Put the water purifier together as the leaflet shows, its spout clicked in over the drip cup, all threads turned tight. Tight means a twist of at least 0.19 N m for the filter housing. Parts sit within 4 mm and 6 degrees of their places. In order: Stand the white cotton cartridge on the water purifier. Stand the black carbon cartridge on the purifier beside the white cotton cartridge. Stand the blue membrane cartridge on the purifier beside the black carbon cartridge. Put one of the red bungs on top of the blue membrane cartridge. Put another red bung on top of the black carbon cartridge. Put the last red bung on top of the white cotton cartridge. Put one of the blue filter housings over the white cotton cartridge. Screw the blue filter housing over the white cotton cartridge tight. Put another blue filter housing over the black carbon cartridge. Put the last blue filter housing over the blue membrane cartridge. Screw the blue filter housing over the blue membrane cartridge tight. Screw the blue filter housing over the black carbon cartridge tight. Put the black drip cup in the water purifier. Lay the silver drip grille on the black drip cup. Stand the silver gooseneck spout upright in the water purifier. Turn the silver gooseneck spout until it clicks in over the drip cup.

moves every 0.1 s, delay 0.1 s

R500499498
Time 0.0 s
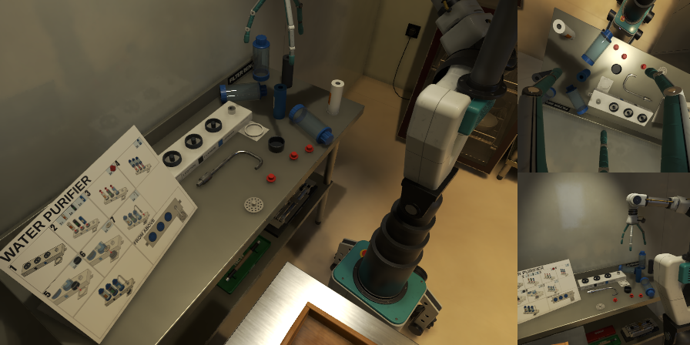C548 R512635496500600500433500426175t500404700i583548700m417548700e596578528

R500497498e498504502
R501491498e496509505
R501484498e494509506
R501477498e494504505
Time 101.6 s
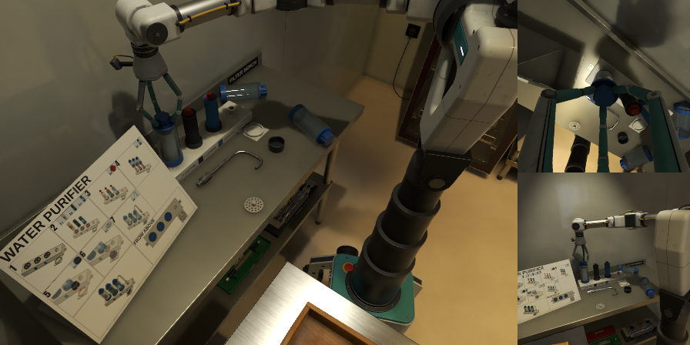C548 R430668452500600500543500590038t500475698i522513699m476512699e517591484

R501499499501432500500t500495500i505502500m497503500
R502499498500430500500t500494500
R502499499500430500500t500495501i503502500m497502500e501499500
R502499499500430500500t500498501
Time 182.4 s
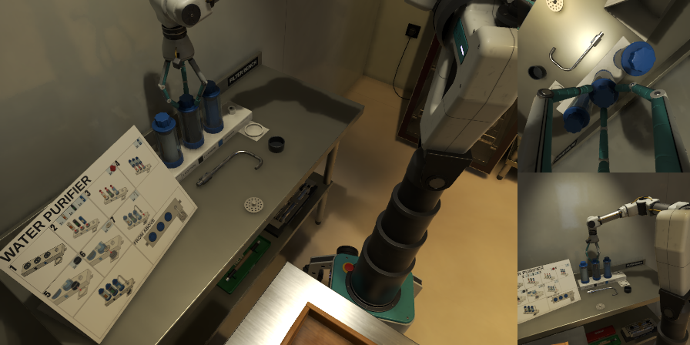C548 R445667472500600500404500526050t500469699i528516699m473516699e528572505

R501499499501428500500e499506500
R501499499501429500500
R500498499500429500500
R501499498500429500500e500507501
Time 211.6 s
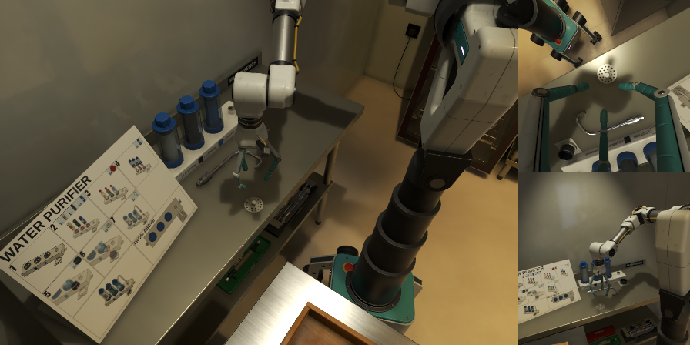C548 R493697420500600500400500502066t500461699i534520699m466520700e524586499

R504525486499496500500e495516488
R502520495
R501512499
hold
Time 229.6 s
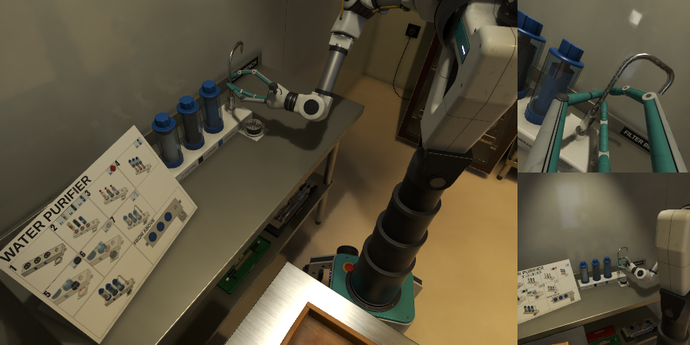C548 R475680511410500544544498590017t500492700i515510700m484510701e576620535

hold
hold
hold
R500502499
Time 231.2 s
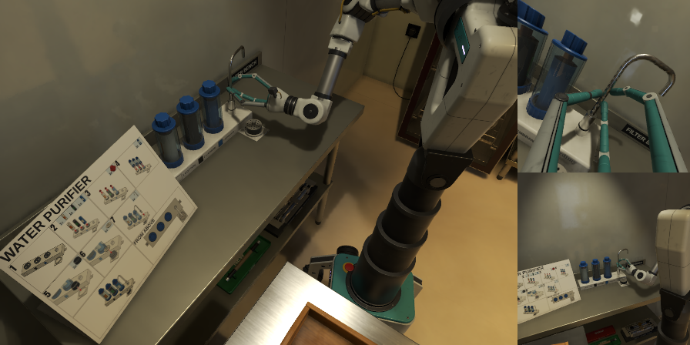C548 R475684511410500544544498590019t500490701i515512701m484511701e575622533

Rt500499499i503500499m498500499
R502498498t500498500i504501500m497501500
R509494494t500488499i508503500m494503500
R517489490499500500500t500486499i509503499m492504499e516500506
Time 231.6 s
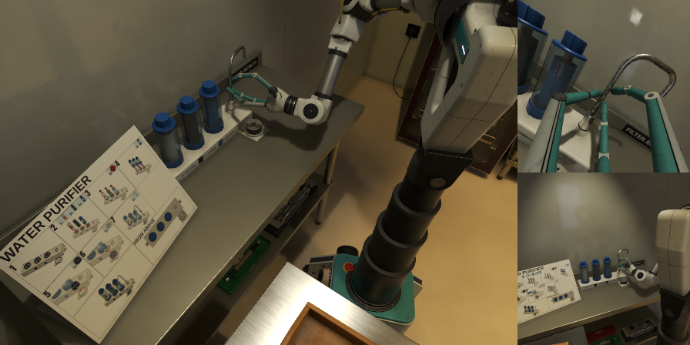C548 R475684511410500544544498590025t500488700i519513700m481512700e575622533

R521481488494503500500t500490499i506502499m496502499e519499507
R520477488490506499500t500497500i501500500m500499499
R513481492491506499500i498499500m503498500
Ri497498500m503498500
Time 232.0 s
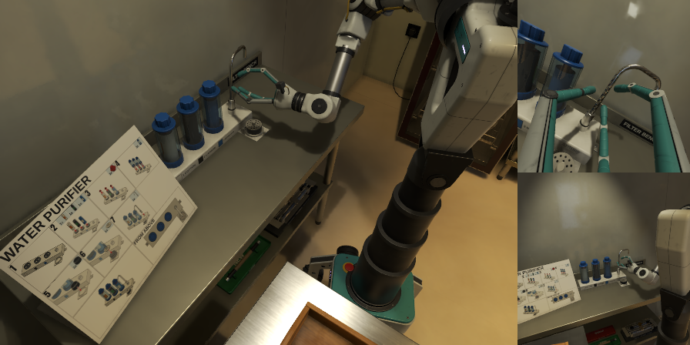C548 R481678508412504547547505588041t500475700i525515699m476514699e580621535

R502497498i497498500
Ri497498500
hold
R501496498498501500500t500503500i498499500m502499500
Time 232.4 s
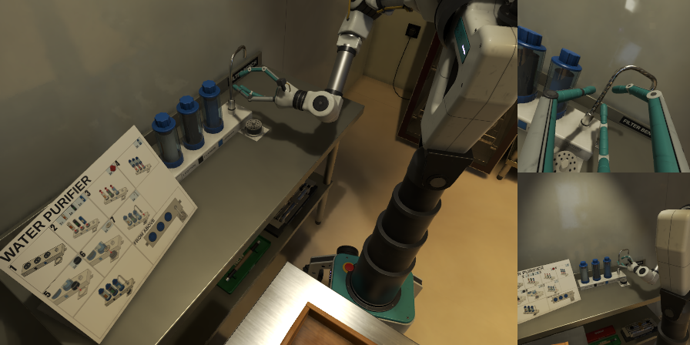C548 R482677508413506549549506587036t500475700i522513699m479512699e581621536

R502485498488508498500t500509500i494497500m507496500
R504472497477515496500t500512500i490494500m510494500
R504462498470520493500t500512500i490494500m510494500
R504458499467521490500t500505500i496497500m504497500
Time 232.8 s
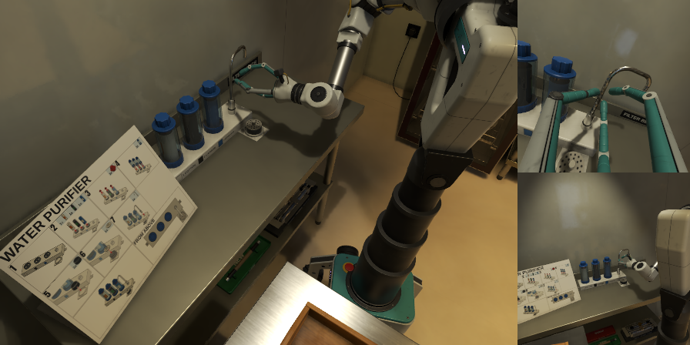C548 R483672508419518556559519579017t500486700i514508699m487508700e581620536

R501457504467522488500t500503500i496498500m504498500
R499456508468523486500t500504499i496498499m504498499
R496458513469523484500t500509497i489494496m511494496
R494459516470523483500t500501499i499499499m502499499
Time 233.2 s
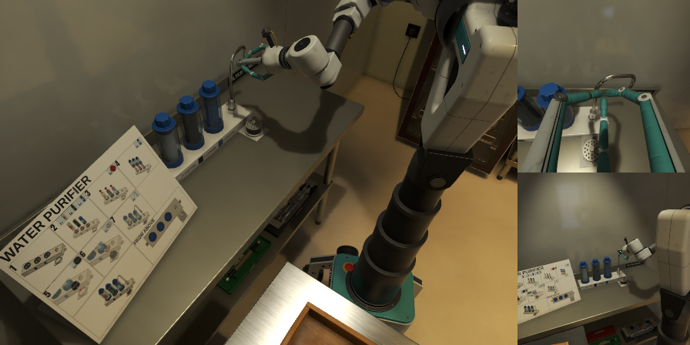C548 R484660511441552561580534548003t500493699i507505699m493504699e580613539

R492463519470523483500t500497501i502501501m498501501
R491466521469524483500
R491471521468524485500e489471502
R491473521467524487500
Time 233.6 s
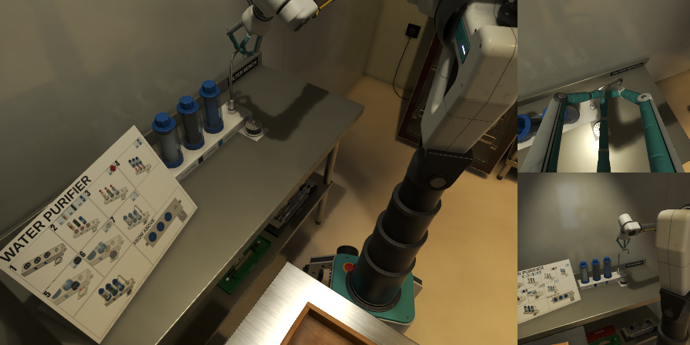C548 R483649518471582549596527511004t500491699i508505699m493504699e574602540

R492477522467524490500
R492481523468524491500
R493492520471521492500
R495502515476518494500
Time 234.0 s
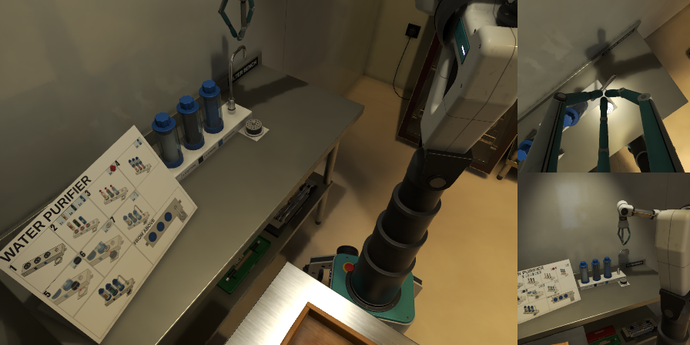C548 R481643524493598518596511474004t500491699i508505699m493504699e571595540

R498512507485511496500
R500516502493506498500
R501512499
hold
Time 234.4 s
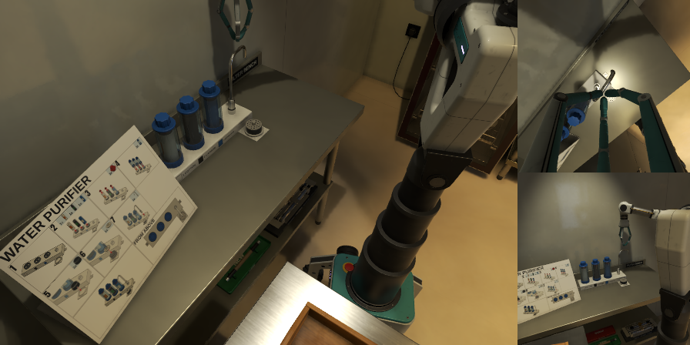C548 R480647526500600500592500461004t500491699i508505699m493504699e569595539

hold
hold
hold
hold
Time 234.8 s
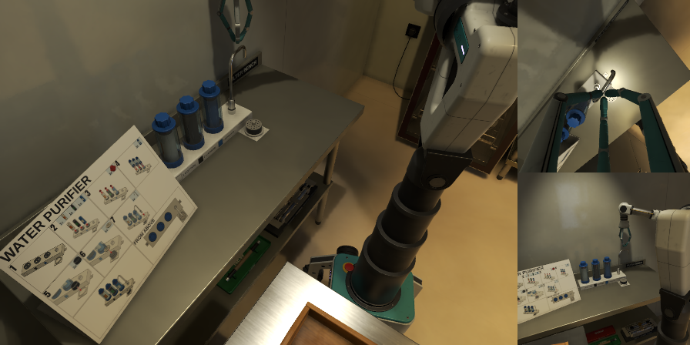C548 R480648526500600500592500460004t500491699i508505699m493504699e569596539

hold
R502502498500502500500
R502505498500503500500
R502511498500504500500
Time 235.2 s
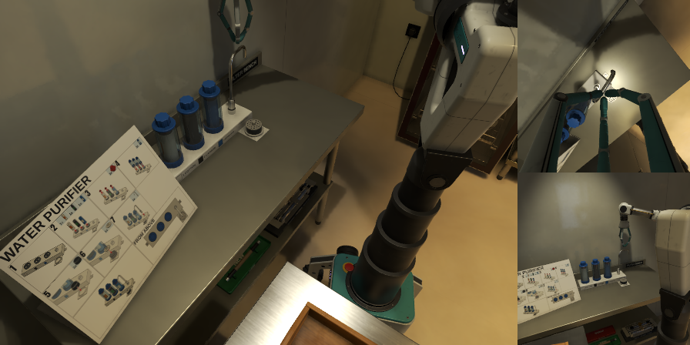C548 R480649526500600500591500459004t500491699i508505699m493504699e569596539

R502515498500504500500
R502517499
R501514499
R501509499
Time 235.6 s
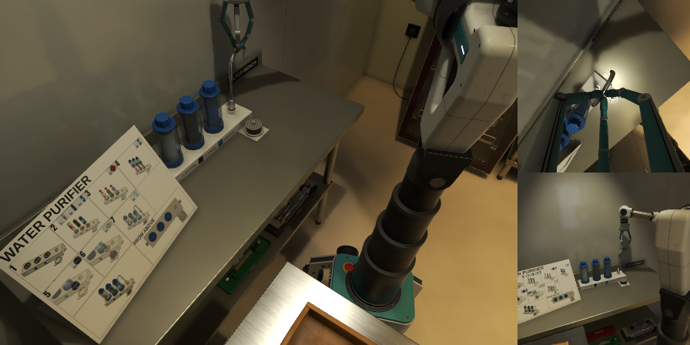C548 R481655526500600500590500456004t500491699i508505699m493504699e571598539

hold
hold
hold
R502500494500507500500
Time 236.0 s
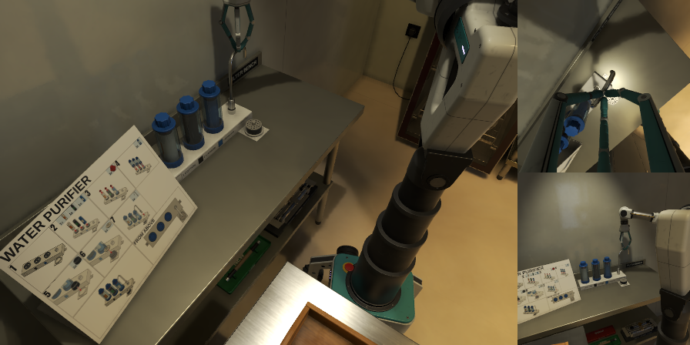C548 R481655526500600500590501456004t500492699i508505699m493505699e571598539

R505499489500515500500i500499501
R507498483500525500500
R507498479500533500500m499498500
R508498478499539500500t500499501
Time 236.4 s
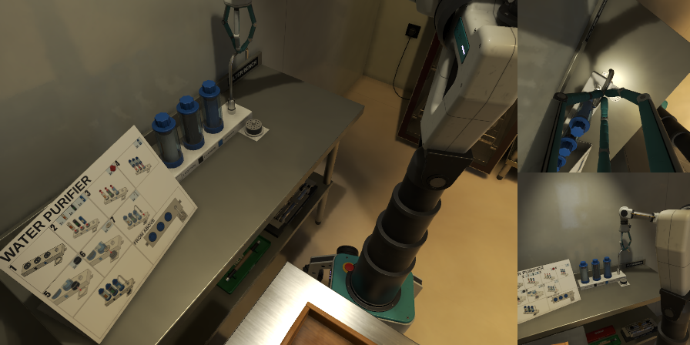C548 R482655523499600501579501439005t500491699i508504700m493505699e571599539

R508499479499541500500
R508500481499542499500m498498501e503501501
R507500481499542499500
R504500481500542499500
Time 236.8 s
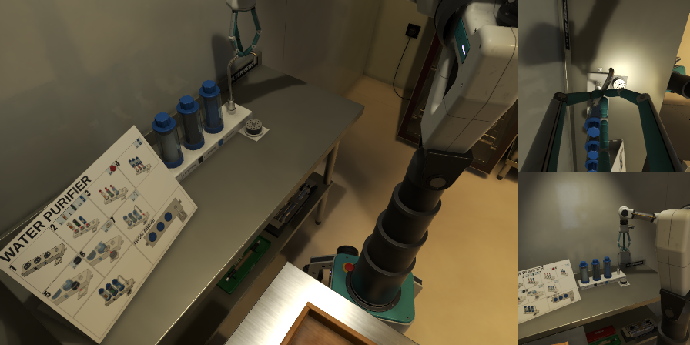C548 R485654516500600500541500409005t500491700i508504700m492505700e572600539

R502501480500542500500m499498500
R500501481500543500500
R498501481500542500500
R496501482499541500500
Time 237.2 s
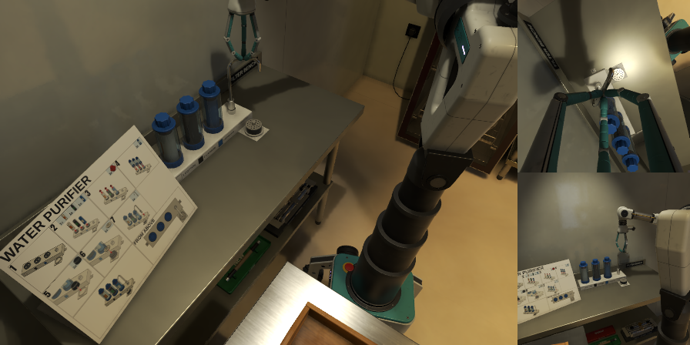C548 R485654510500600501491501400005t500491700i508504700m492505700e571601539

R495501483499539500500m499498499
R495501486500533500500
R496501490500524500500
R497501494500514500500m499497500
